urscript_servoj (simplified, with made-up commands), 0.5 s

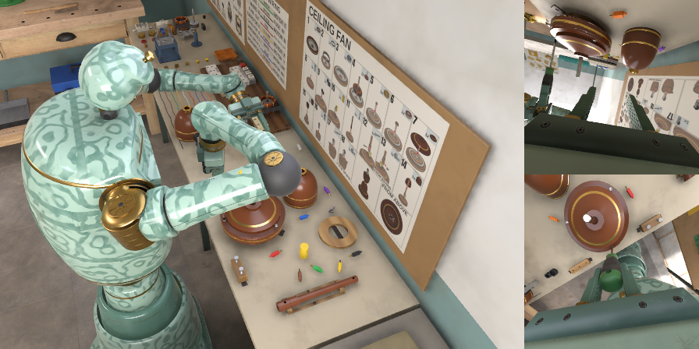R joints 114 17 -94 127 133 -100 -23, 305 -28 230, 2 -2 -100, -30 -95 1, 31. L joints 51 56 -51 93 154 -67 -62, 499 178 184, 10 -95 -30, 99 10 0, 55. Torso joints 312. Base. Camera 104 -901 1103, 25 67 -70, 93 -36 -1
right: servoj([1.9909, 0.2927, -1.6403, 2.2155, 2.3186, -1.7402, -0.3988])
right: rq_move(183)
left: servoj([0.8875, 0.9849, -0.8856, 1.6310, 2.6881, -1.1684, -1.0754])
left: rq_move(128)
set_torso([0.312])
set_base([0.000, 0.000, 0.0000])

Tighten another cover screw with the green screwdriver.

right: servoj([2.2080, 0.2508, -1.8433, 2.2004, 2.3252, -1.4596, 0.4811])
right: rq_move(205)
left: servoj([0.8899, 0.9844, -0.8862, 1.6307, 2.6871, -1.1686, -1.0730])
set_base([0.000, 0.000, 0.0003])
